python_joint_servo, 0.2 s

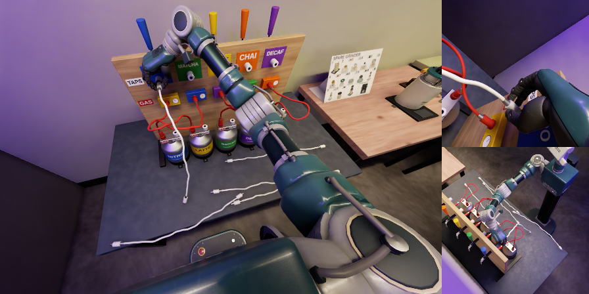R joints 72 9 -36 60 79 -85 -58, 664 60 392, 19 18 -97, -4 98 17, 12, tips 17 34 123, 24 62 125, 6 61 125, -10 43 55, -22 42 51. Torso joints 732. Base. Head -16 56. Camera 122 -22 721, 53 -16 -83, -28 -96 0
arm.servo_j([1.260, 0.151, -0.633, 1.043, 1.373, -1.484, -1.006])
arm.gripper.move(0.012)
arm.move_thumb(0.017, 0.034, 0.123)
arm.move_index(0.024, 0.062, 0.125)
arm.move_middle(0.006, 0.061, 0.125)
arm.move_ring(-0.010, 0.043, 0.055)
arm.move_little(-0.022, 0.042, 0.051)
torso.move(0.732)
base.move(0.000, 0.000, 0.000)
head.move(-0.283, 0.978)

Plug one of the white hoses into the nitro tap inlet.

arm.servo_j([1.260, 0.150, -0.633, 1.039, 1.371, -1.482, -1.008])
arm.gripper.move(0.001)
arm.move_thumb(0.020, 0.067, 0.106)
arm.move_index(0.021, 0.045, 0.118)
arm.move_middle(0.005, 0.045, 0.117)
arm.move_ring(-0.011, 0.043, 0.055)
